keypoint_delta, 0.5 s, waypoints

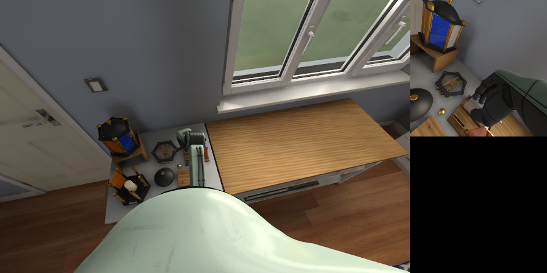R -116 812 495, -1 100 0, -44 0 90, 22, tips 19 36 149, 31 77 150, 8 77 150, -13 48 79. Base. Camera 1787, 0 82 57, 100 0 0

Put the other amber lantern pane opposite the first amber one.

R597531539492501499511501497t500500500r500500500
